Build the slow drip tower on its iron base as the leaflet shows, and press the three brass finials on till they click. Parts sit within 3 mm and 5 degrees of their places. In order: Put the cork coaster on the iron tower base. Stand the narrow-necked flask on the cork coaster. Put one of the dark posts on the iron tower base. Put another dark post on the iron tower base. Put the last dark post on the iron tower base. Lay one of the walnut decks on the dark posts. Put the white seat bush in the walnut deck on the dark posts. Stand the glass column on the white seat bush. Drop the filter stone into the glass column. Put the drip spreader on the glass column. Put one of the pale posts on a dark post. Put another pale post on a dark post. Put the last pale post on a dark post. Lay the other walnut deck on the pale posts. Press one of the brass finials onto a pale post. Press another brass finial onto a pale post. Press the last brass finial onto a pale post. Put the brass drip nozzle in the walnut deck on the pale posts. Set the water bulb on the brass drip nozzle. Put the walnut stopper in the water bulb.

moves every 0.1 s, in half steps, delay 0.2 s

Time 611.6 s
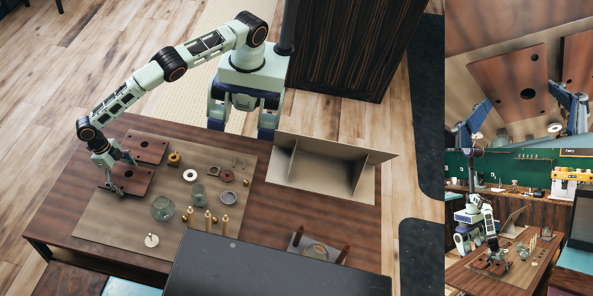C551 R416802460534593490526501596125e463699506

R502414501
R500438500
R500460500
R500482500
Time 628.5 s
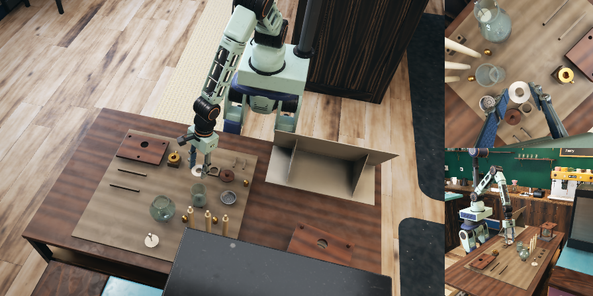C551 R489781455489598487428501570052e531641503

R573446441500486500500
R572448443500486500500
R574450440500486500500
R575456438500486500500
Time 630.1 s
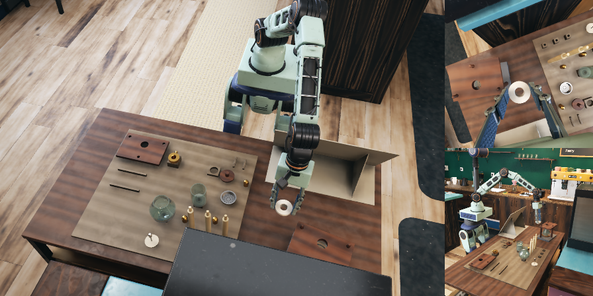C551 R559756400495599484405501532052e566652492

R582516436498486499500
R573516441497486500500
R565516450497488500500
R547516465498492499500
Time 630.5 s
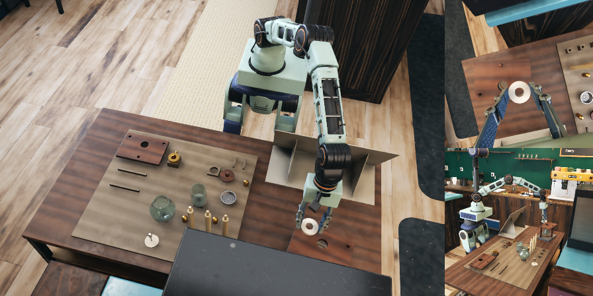C551 R575759388497599484403500523052e570663484

R529520476498494499500
R512522486
R506522495
R504516498
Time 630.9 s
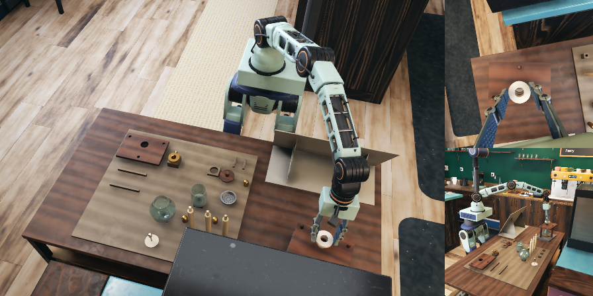C551 R584763381497598483402500517052e573678478

hold
hold
hold
hold
hold
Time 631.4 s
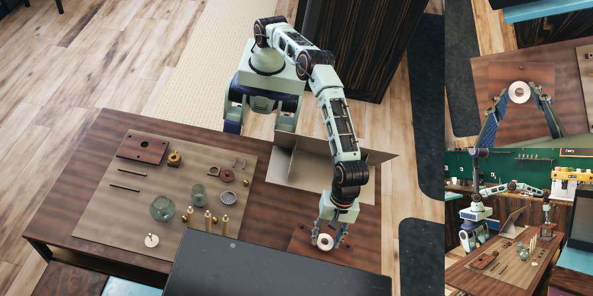C551 R585766380498598482402501517052e573680478

hold
R499500502
R498504503501500498500
R498506506
R498508506503500500500
R500508503
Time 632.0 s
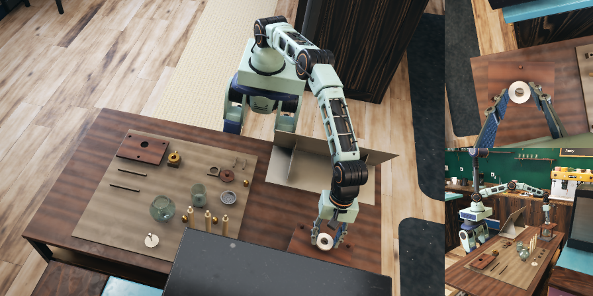C551 R584767381498599483402501517052e573679478

R500510500
R500510500
R500510500
R502510501
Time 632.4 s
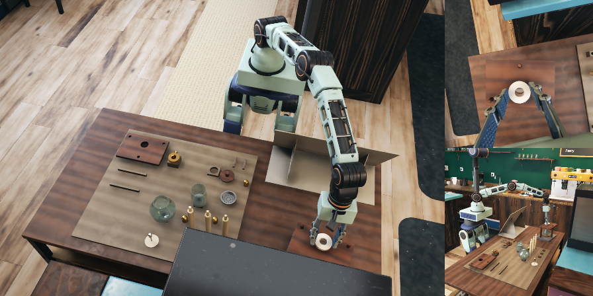C551 R584768381498599484402501517052e573680477

R500508500
R500506500
hold
hold
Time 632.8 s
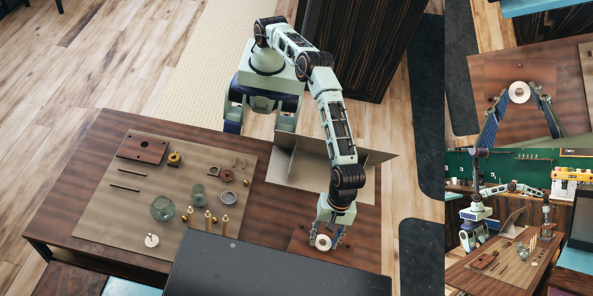C551 R584770381498599484402501517052e573681477

R500502500500500500516
hold
hold
hold
hold
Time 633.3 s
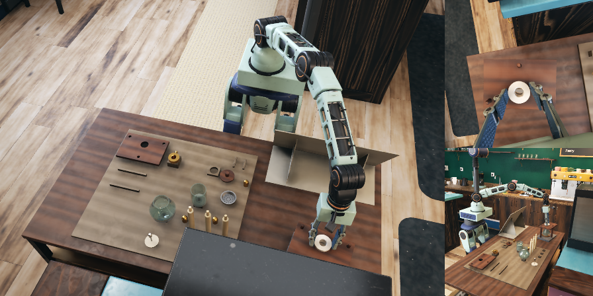C551 R584770381499599484402501517066e573681477

hold
hold
R500486500
R496474502
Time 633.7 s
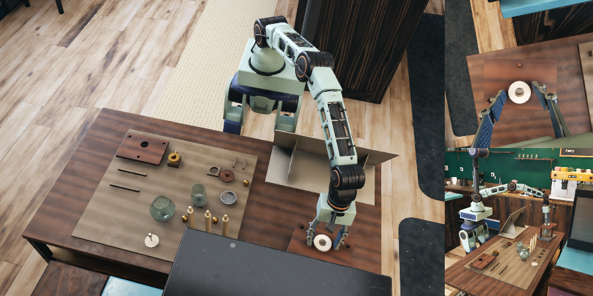C551 R584771381498599484402501517068e573681477

R487462508
R471460516500500500510
R448470529
R425482540500500500500
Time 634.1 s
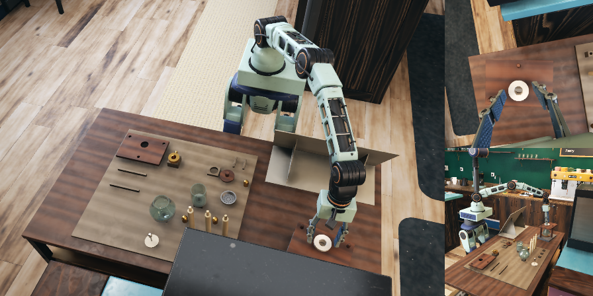C551 R582764382498599483401501517068e572674479

R415488548
R410490552500500500500
R407492552
R410494552
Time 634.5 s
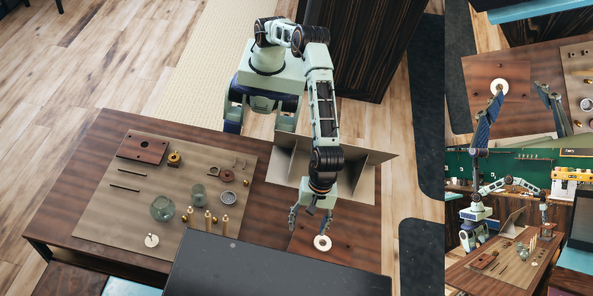C551 R566761392499598483401502517078e564658486

R409498553
R409498553500498500500
R409502553
R410504552
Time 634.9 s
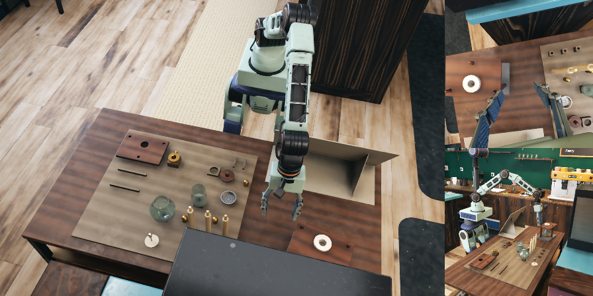C551 R546760403499598482401502517078e554648493

R411508550
R407510552e465482519
R409512553e463486518
R413516551499500502500
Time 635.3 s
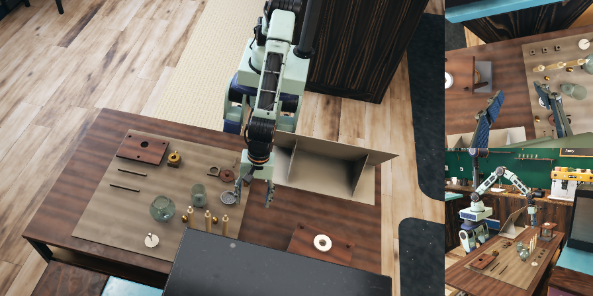C551 R526761414499598481401502516078e544643498

R410518552
R409518553
R413520551500498500500
R414522549
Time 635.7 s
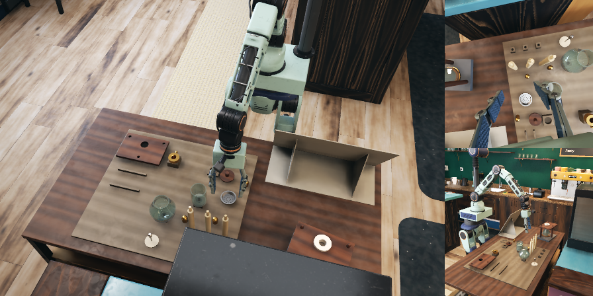C551 R508764424498598480401502516078e536641502

R428524543
R447528534
R468528517
R485526507
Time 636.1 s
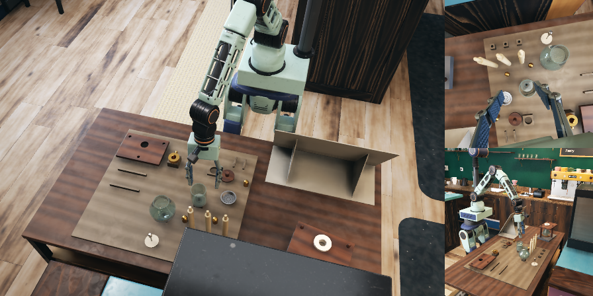C551 R489769436499598480401502515078e523642505

R496516502
hold
hold
hold
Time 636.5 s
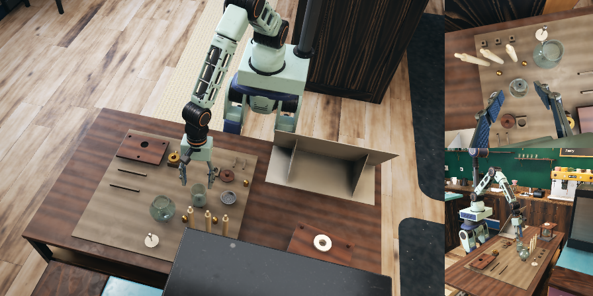C551 R486774437499598480401502515078e521644504

hold
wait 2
R502514497
R502530494497500500500
R502546494
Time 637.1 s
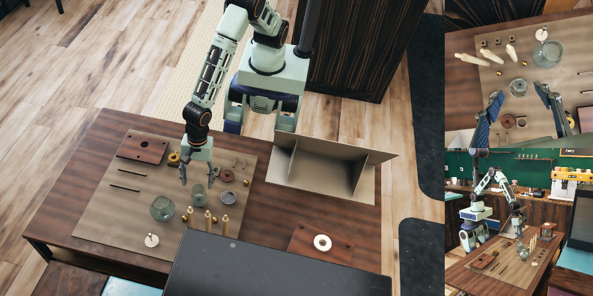C551 R486775437498598480401501515078e521645503

R501552498
R500544500
R500528500
R500514500
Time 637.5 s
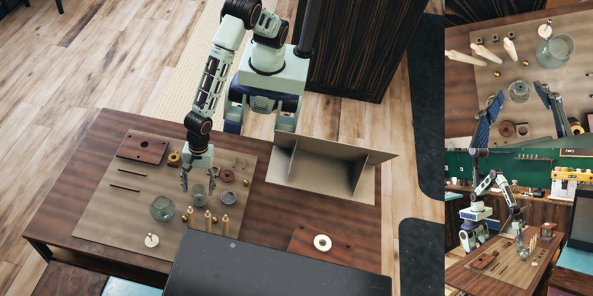C551 R486785436498598479401502515078e518650500

hold
hold
R499500502500498500460
R499500502500498500460
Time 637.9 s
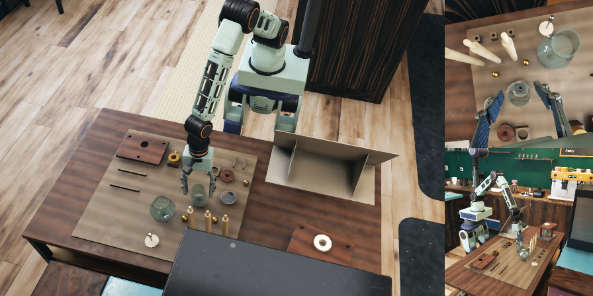C551 R486787436498598479401502515078e517651499

R500500500500500500460
R500500500500500500460
R500500500500500500460
R500500500500500500490
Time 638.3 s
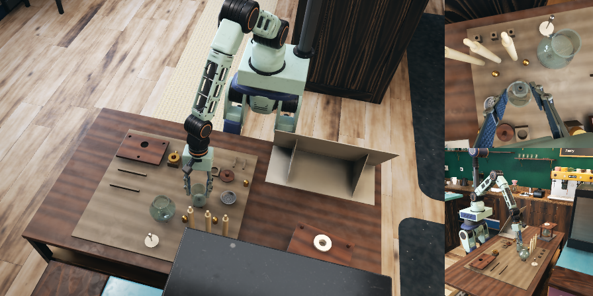C551 R486787436498598479401501514057e517651499

R500500500500500500490
R500500500500500500490
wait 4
R500488500
R500472500
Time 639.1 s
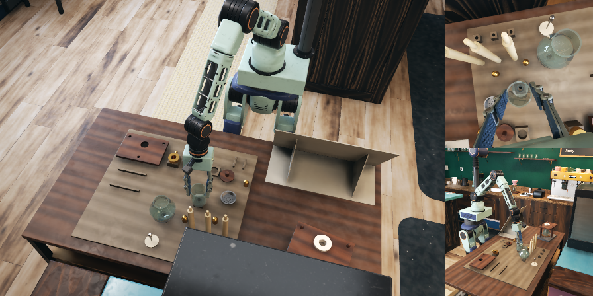C551 R486787436498598479401501514056e517651499

R504446498
R509430494
R517428490
R528438485
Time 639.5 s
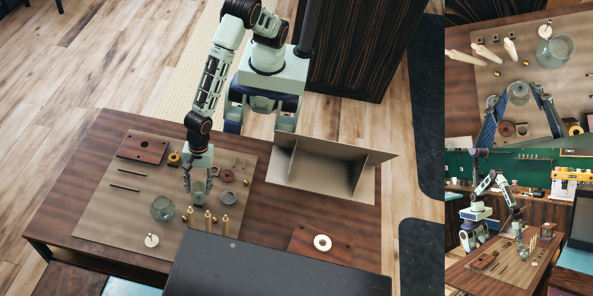C551 R486778436498598478401501514056e521645503

R544444472500502500500
R564446462
R574448457
R579450453
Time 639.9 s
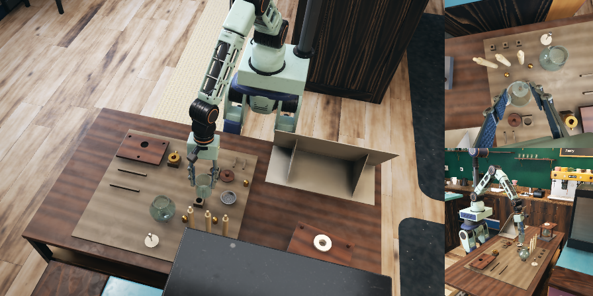C551 R493766432498598478401502515056e527641505

R581454454
R581456454500502500500
R585456449
R583460451
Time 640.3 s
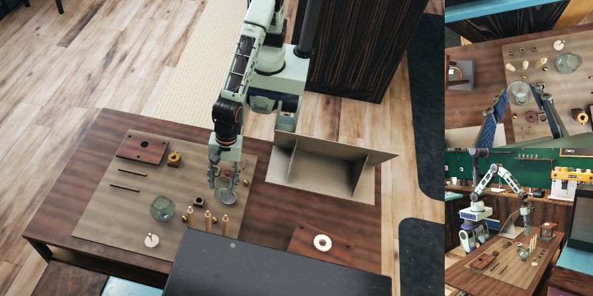C551 R512754422498598479401501515056e540638505

R583466451
R586470451
R589474450
R590480448e546522476
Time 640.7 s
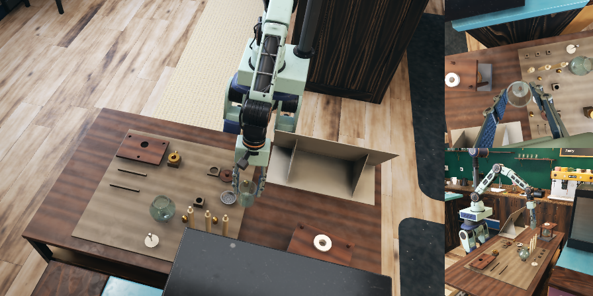C551 R531746411498598480401501516056e549639502

R588486447497502500500
R591490447
R593494448
R593498448
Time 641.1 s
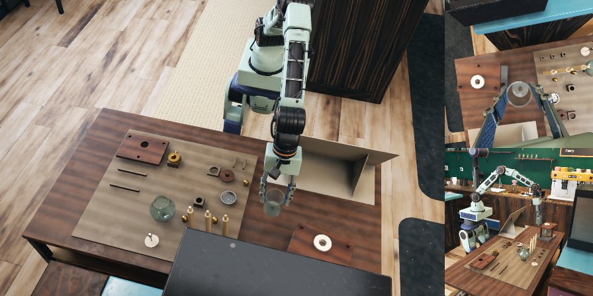C551 R551742400497598480401501517056e559645496

R590502448
R587504449
R581504454
R567506464
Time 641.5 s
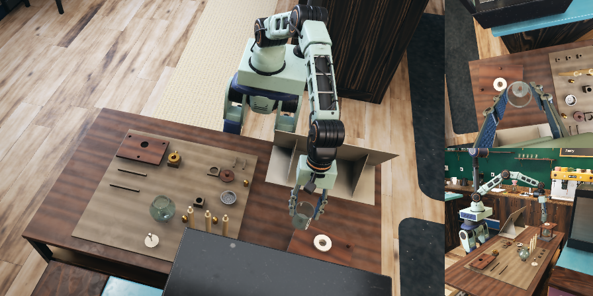C551 R571741388497598480401501517056e568658487

R544510475
R525514486
R513518492498500499500
R508520496
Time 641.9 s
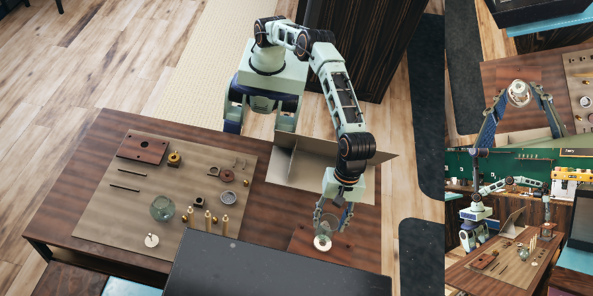C551 R583744381497598480401501517056e572669482

R504514498
hold
hold
hold
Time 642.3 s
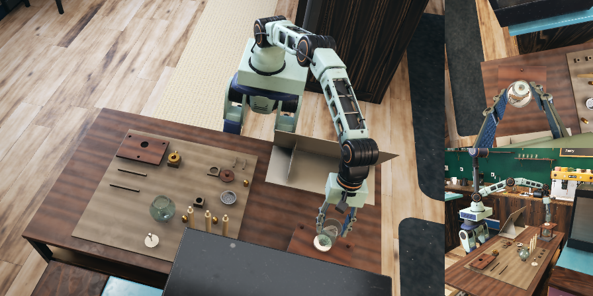C551 R585747380498598479401501517056e572670481

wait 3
R499500502
R497504505501500498500
R498506506
R498506503
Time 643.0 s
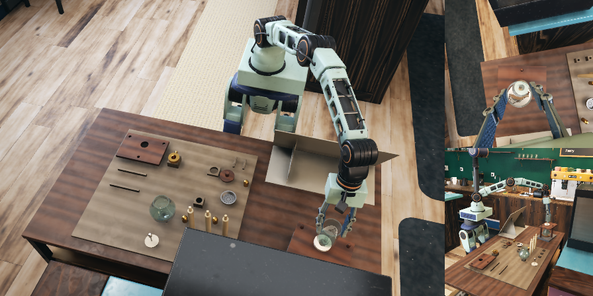C551 R585748381498598479401502517056e572670481

R500508503
R500508500
R500508500
R500510500
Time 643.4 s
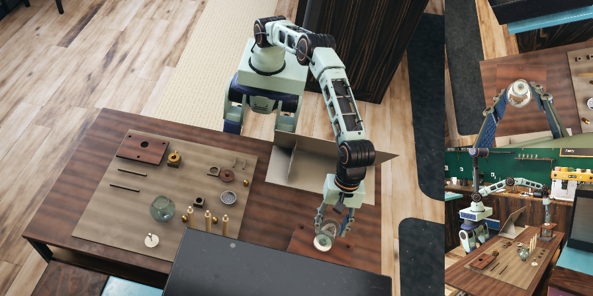C551 R584749381498598479401502517056e572669482

R500510500
R500510500
R499510502
R499510502
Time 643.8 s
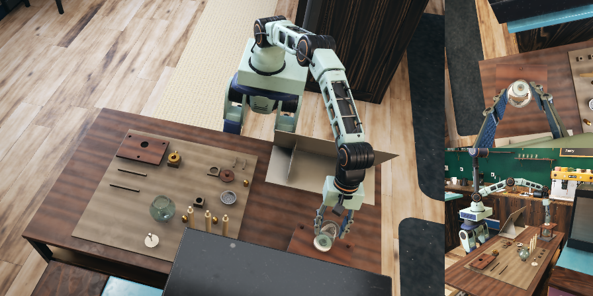C551 R584752381498598479402502517056e572670481

R500508500
R500508500
R500508500
R500510500
